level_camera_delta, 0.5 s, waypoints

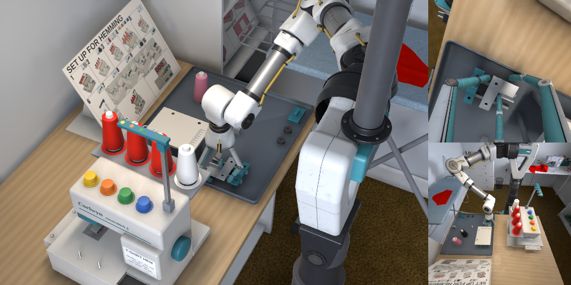R 13 1467 1266, 0 100 0, -85 0 53, 50, tips 0 -31 200, 27 15 199, -28 15 199. Base. Camera 2243, 0 72 69, 100 0 0

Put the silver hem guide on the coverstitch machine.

R500493499500500500501t500499500i500500500m501501500 B500500500
